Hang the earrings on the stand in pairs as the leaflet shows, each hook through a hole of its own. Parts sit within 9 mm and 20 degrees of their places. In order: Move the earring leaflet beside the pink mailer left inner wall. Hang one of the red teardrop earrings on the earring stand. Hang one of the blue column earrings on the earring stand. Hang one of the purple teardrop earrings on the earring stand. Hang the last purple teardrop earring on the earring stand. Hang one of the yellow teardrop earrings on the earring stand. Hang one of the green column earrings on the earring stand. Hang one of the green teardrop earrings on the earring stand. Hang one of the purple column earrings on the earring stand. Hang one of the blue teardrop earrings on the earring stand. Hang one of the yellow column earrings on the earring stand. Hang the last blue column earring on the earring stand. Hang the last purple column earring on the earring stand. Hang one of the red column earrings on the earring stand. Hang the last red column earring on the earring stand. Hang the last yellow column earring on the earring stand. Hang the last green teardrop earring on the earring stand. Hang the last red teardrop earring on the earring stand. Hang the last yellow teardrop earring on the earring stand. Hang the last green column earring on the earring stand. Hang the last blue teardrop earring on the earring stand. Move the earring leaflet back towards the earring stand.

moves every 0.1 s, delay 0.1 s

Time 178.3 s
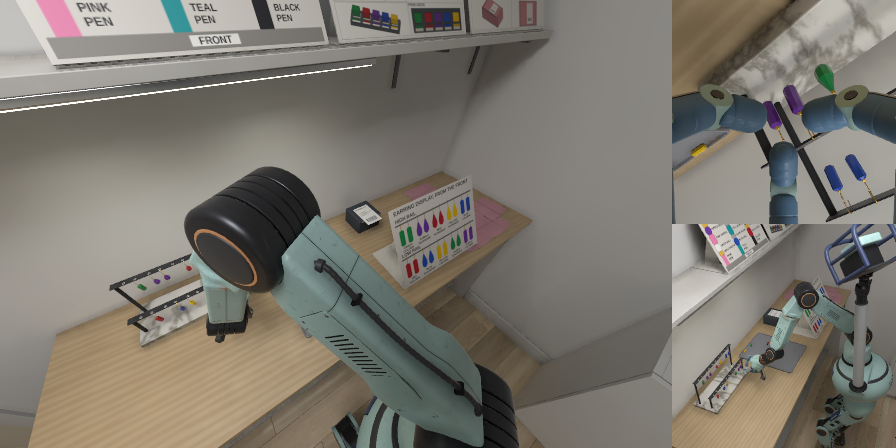C544 R420664341461573555424440526024t500480632i517510633m482510633e483540293

R530498522498471480500
R539499530489480485500
R546499537482491491500
R548500540478499496500
R546501537480496497500
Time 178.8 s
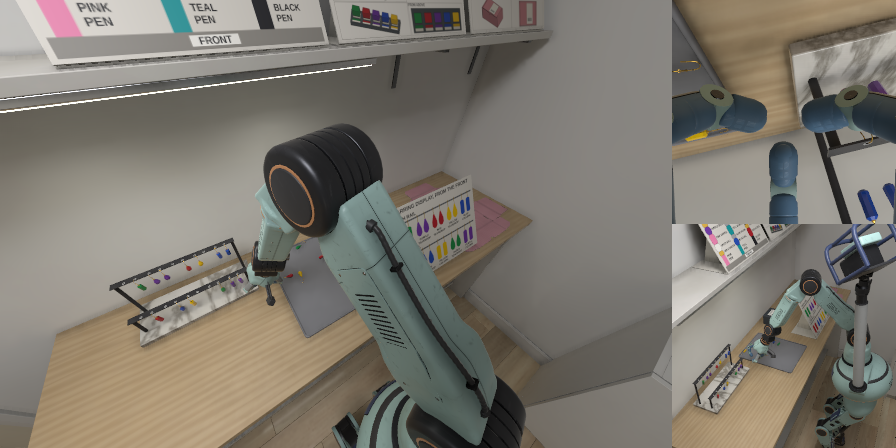C544 R442664357465591524408462509024t500480632i517510633m482510633e499535307

R541502531489481495500
R532502525499467493500
R523503520504462492500
R519503516506460492500
R518502515507460492500
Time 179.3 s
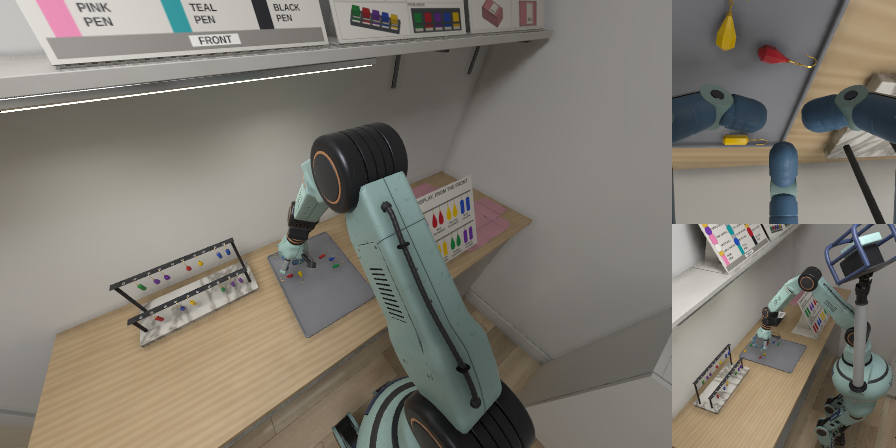C544 R458665370471596503410473465024t500480632i517510633m482510633e507539317

R519502516507461492500
R519503517506460491500
R519504517505461490500
R520504519504461490500
R522505520502461490500
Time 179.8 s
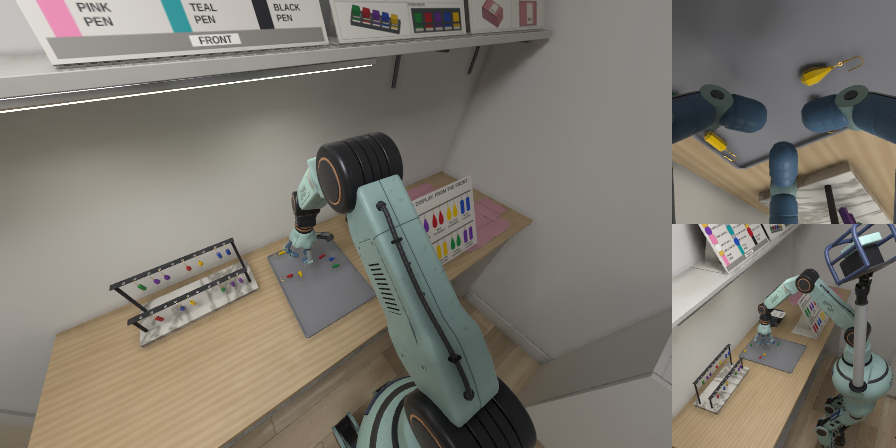C544 R469667379487599497458492410024t500480632i517510633m482510633e508545323

R524507521501461489500
R524509522501465489500
R522511520500473490500
R519513517499483493500
R512513511
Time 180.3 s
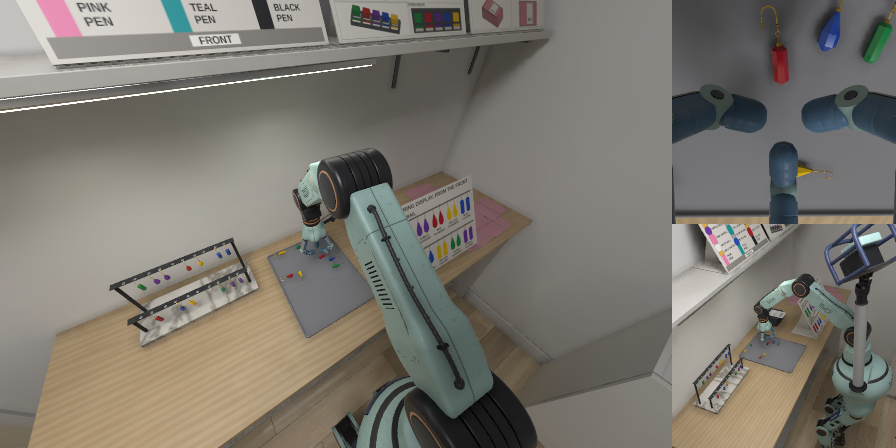C544 R483672390509600496518494402024t500480632i517510633m482510633e507554330

R506510505500499499500
R502505502
hold
R500500500
hold
R498504498
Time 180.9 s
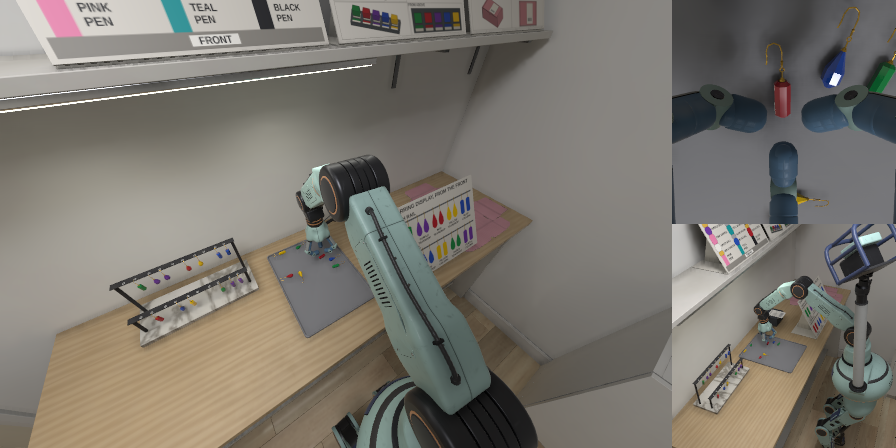C544 R485675392511599496520493402024t500480632i517510633m482510633e507558333

R494511494
R493517493
R496518496
R499514499
R500509500
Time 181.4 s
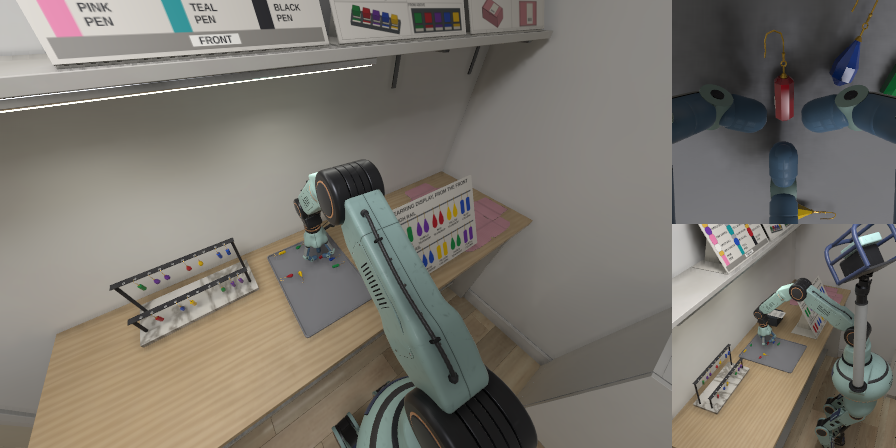C544 R483682390511599496520493402024t500480632i517510633m482510633e505562334

R498504502
R495499506
R494497506
R496498503
R499500501
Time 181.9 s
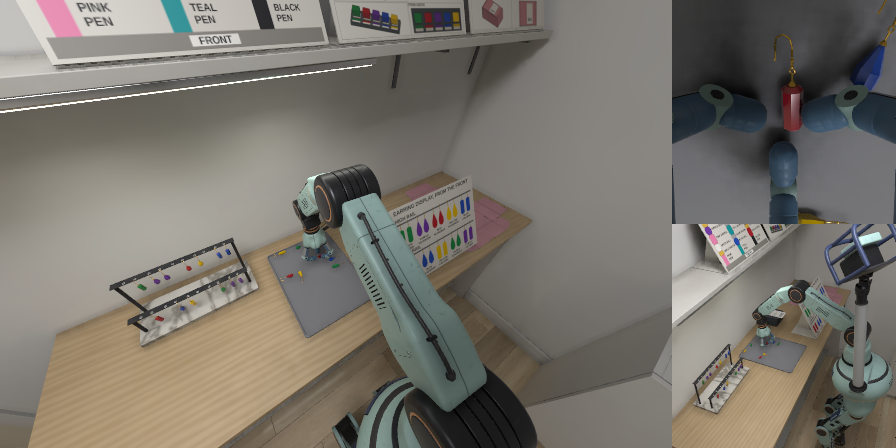C544 R481683392511599496520493402024t500480632i517510633m482510633e504564334

hold
hold
hold
R502502498t500505500i496497500m505498500
R504503496
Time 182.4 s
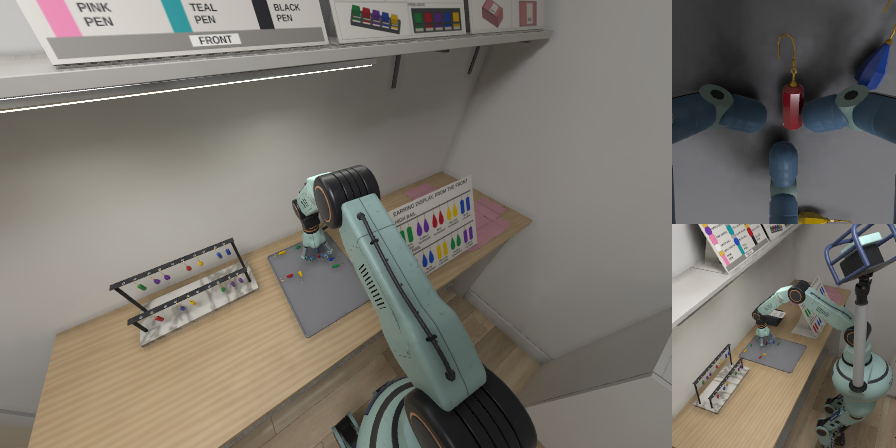C544 R481683392511599496520494402024t500480632i517510633m482510633e504565334

Rt500505500i500499500m505497500
Rt500501499i497499498m503498498
Rt500501499i496498498m503498498
Ri498499499m502499499
Ri498499499m502499499
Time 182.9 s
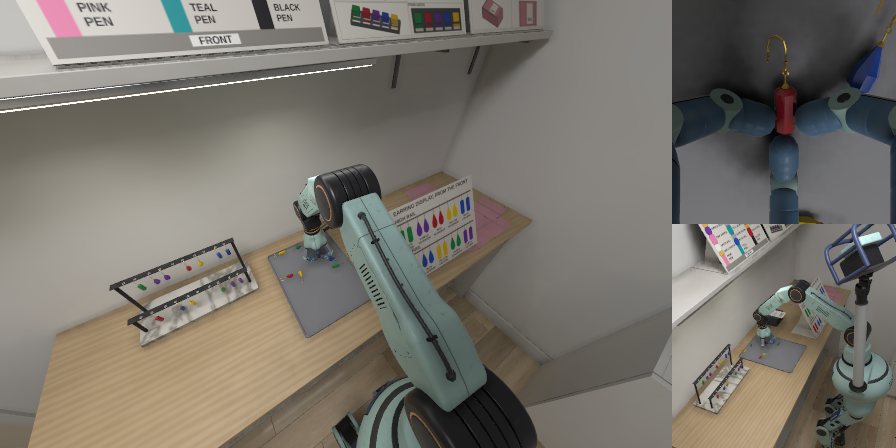C544 R482684391511599496520494402013t500485632i513508632m488507632e505564334

hold
Rt500502499
Ri499498499
R499499499500499500500m501499500
R496490495501498500500
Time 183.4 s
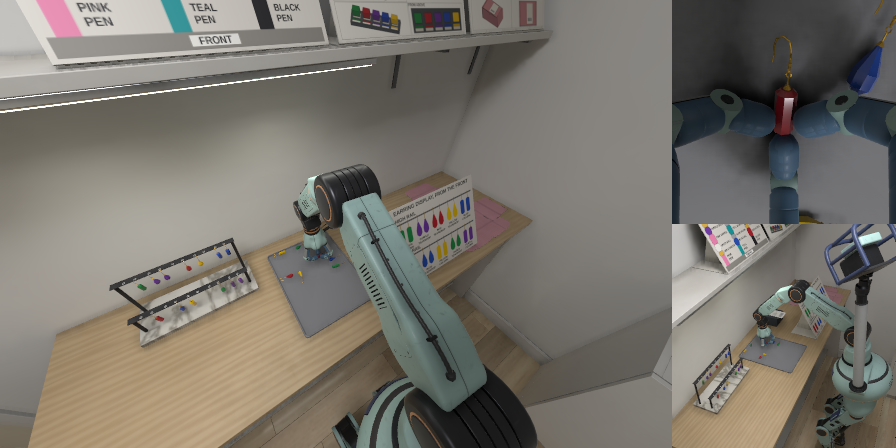C544 R482684391511599496520494402011t500485632i512508632m490506631e504564334

R491480488501496499500
R482476475501490496500
R472477463501482493500
R464480455502476490500
R460484452502473488500
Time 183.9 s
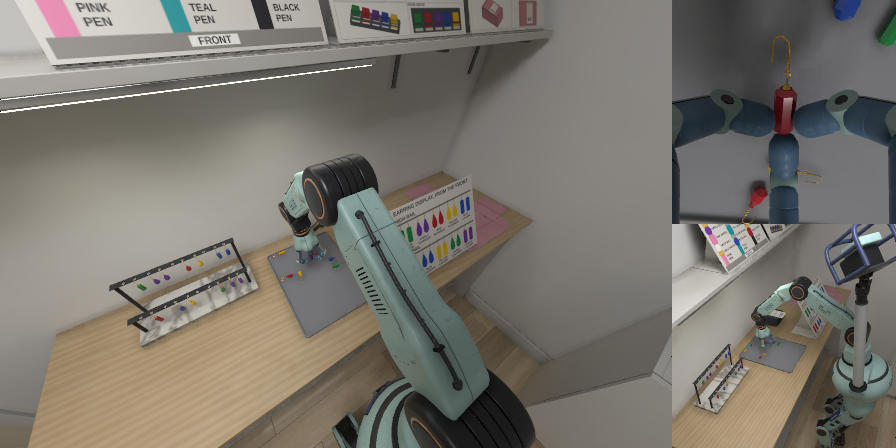C544 R474674380516599500536494407011t500485632i513508632m490505631e500554326

R458487452504470487500
R458490454505470487500
R458491455507470487500
R458493456508469488500
R456495456510469488500
